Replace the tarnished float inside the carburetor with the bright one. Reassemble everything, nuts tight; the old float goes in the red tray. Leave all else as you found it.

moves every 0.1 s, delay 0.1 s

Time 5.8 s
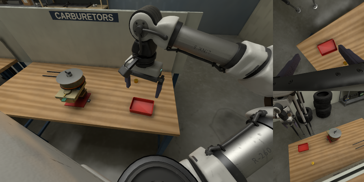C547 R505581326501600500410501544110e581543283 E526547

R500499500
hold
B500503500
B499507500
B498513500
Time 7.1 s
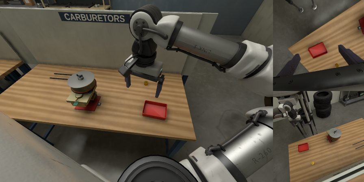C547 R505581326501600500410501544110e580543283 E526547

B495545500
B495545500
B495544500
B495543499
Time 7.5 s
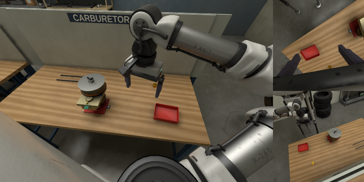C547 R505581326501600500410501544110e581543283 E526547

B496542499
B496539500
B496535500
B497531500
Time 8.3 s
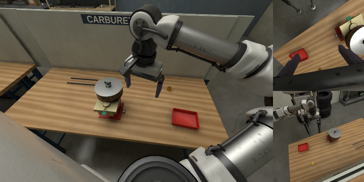C547 R505581326501600500410501544110e581543283 E526547

hold
hold
hold
hold
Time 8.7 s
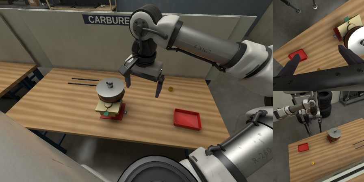C547 R505581326501600500410501544110e580543283 E526547

hold
R495490504500505500460
R488483509500510501460
R476488519501515501460
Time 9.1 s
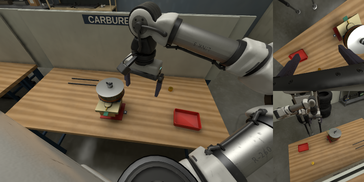C547 R504578327501600500412501548110e580542283 E526547

R466501527500519501500e474492535
R460510533500521500460e469499544
R459512534500521500472e467508548
R459512533500521500500e465504541
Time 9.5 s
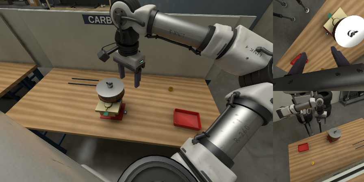C547 R490579338500600499428501569063e570537295 E526547

R459511532500520501500e464507539
R459512533501520500500e463509537
R459513533501521500500e462507533
R460516532501521500500
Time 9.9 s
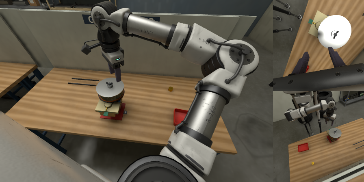C547 R472584353501600499454501589056e551541315 E526547

R463517530501520501500
R475521521501516501500
R487522511500512501500
R496515504500507500500
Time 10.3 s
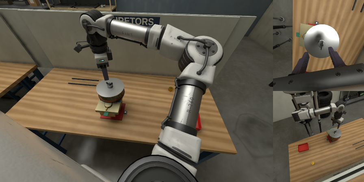C547 R461593362500600500476500597056e541543322 E526547

hold
hold
R501500500
hold
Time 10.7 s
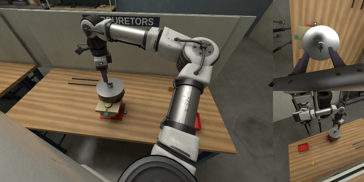C547 R461594362500600500478500598056e541543322 E526547

hold
hold
R501500500
hold
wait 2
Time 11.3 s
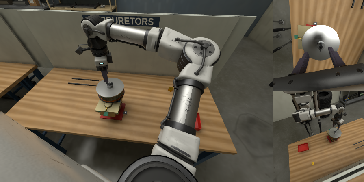C547 R461594362500600500478500598056e541543322 E526547

R506512498
R511524497
R511531498
R506529499
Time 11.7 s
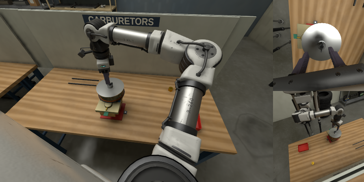C547 R464600361500600500478500598056e545546322 E526547

R502521499
R499512499
R489504497
R481501493
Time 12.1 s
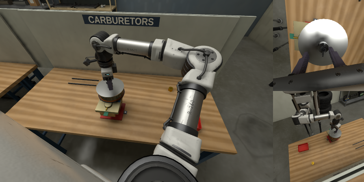C547 R465607361500600500478500598056e546549322 E526547

R482500486500499500500
R491500480
R504499479
R514499482
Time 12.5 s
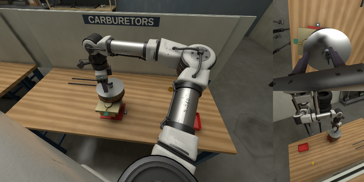C547 R459608356500600500477500597057e542548324 E526547

R523500492
R527500502
R524500512
R517500519
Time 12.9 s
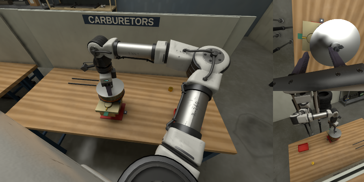C547 R468608353500600500477500597056e551548319 E526547

R503500522
R491500521
R480500514
R474500504
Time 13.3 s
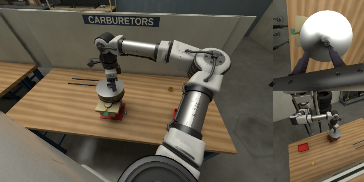C547 R468607361500600499477501597056e547549322 E526547

R474500493
R478500484
R490500479
R502500478
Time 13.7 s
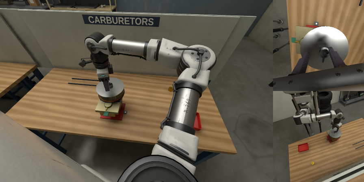C547 R459608358500600500477500597057e542549324 E526547

R515500483
R523499489
R527499501
R525500511
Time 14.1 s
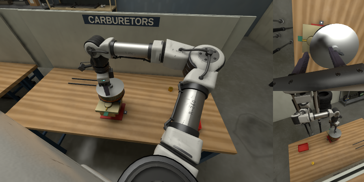C547 R463607352500600500477500597057e548548321 E526547

R517500519
R506500523
R492500520
R481500515
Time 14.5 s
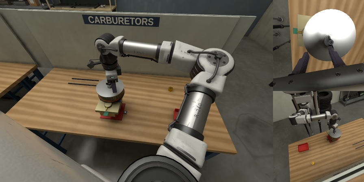C547 R470607358500600499477500597056e551549319 E526547

R474500504
R473500495
R478500485
R488500479
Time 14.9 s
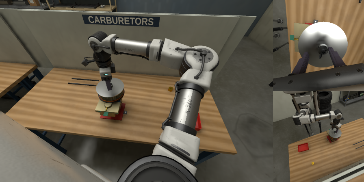C547 R460607360500600500477500597056e542549324 E526547

R501500478
R513500481
R523500490
R527500499
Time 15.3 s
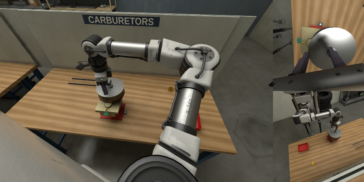C547 R460607352500600500477500597056e545548322 E526547

R525500510
R519500518
R506500523
R494500522
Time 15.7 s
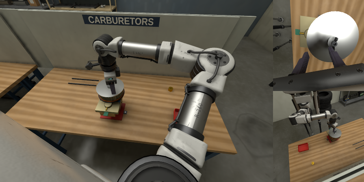C547 R470607355500600500477500597056e552549319 E526547

R482500515
R475500506
R473499495
R476499486
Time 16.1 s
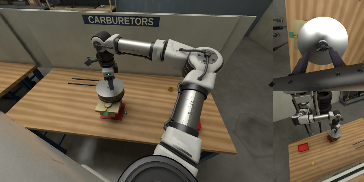C547 R465607361500600499477501597056e545549323 E526547

R487500479
R499500477
R513500482
R522500488
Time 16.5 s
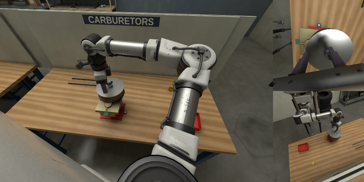C547 R459607354500600500477500597057e543548323 E526547

R527500499
R526500509
R519500518
R508500522
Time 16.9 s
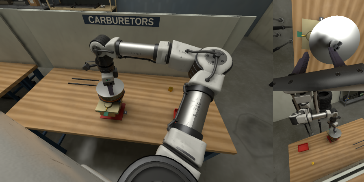C547 R468607353500600500477500597056e551548319 E526547

R493500519
R484500514
R488500514
R495500516
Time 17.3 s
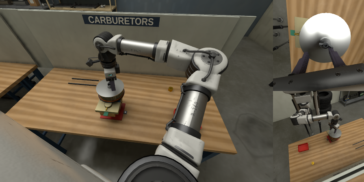C547 R467607360500600499477501597056e548549321 E526547

R493500512
R487501505
R488501500
hold
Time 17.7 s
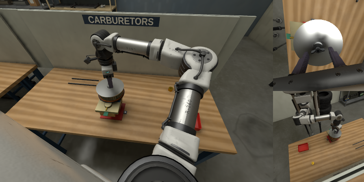C547 R463607365500600500477500597056e543550324 E526547

hold
hold
hold
R500501500500499500460
R501501501500499500460
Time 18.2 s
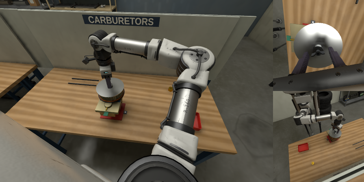C547 R462607365500600500477500597056e542550324 E526547

R501501500500499500460
R500500500
R499500500500500500460
R499500502501500501465
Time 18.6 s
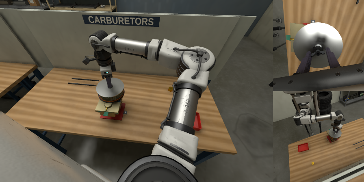C547 R463608364500600499476501597036e543550324 E526547

R499500501501497500500
R500500501501481500500
R500500501501463500500
R500500501501453500500
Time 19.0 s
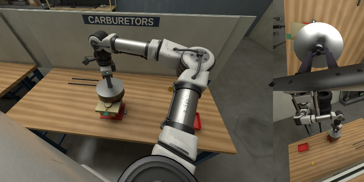C547 R463608364500600500467500594035e543551325 E526547

R499500501501451500500
R499500501501451500500
R500500501501451501500
R500500501501451501500
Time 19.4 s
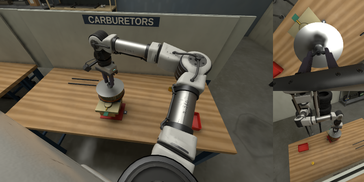C547 R463608364500600499415501553035e543555326 E526547

R500500501501451501500
R500500501501450501500
R500499501501454501500
R500498501501470500500
